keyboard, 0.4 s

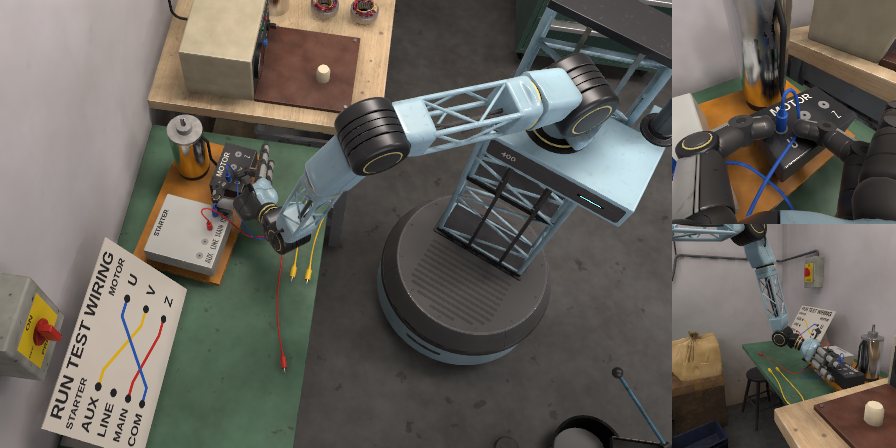R -178 1602 912, -58 35 73, 78 -1 63, 21, tips 0 -23 159, 30 121 161, 0 21 160, -30 120 161. Base. Camera 1690, 6 90 44, 100 -6 0

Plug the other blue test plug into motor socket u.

> d21 r47 s27 k4 e1 l1 z6 thumb 0 -1 -2 index 0 1 -1 middle 0 -2 0 ring 0 1 0
